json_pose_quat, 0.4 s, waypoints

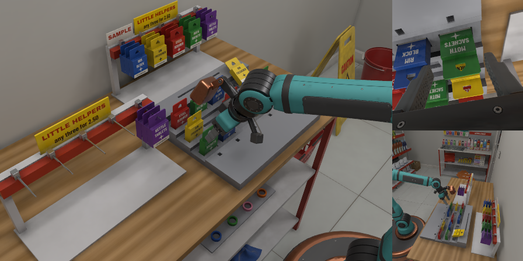R 566 -54 112, 46 -16 -88, 34 94 0, 69. Camera 313 716 854, 28 -68 -68, -91 -40 2
{"arm": {"position": [0.566, -0.054, 0.112], "rotation": [0.246, 0.165, 0.954, -0.043], "gripper": 0.069}}

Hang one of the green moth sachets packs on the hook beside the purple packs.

{"arm": {"position": [0.592, -0.063, 0.060], "rotation": [0.251, 0.165, 0.953, -0.044]}}
